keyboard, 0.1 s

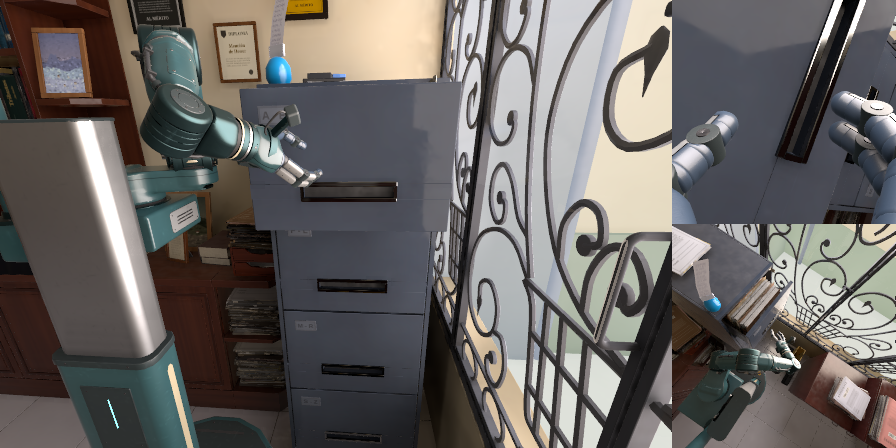R -55 75 561, 61 31 73, 34 73 -60, 51, tips 0 -33 122, 10 32 123, -10 32 123. Camera 1357, -1 33 94, 100 2 0

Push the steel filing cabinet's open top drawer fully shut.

> r10
